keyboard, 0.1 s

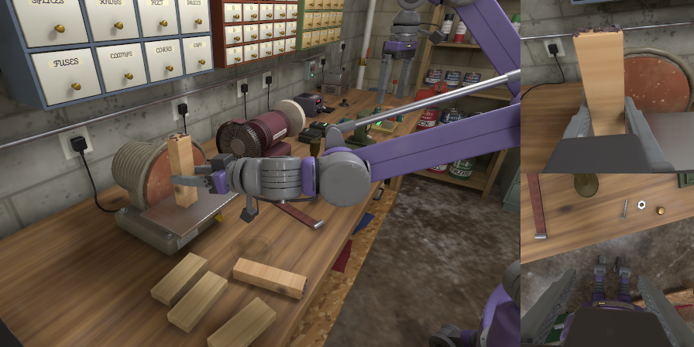R 350 211 808, 0 100 0, 81 0 59, 80. L -161 320 565, -84 26 48, 50 0 87, 39. Camera 543, 0 49 87, 100 -1 0

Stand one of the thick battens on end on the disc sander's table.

L> f3 x10
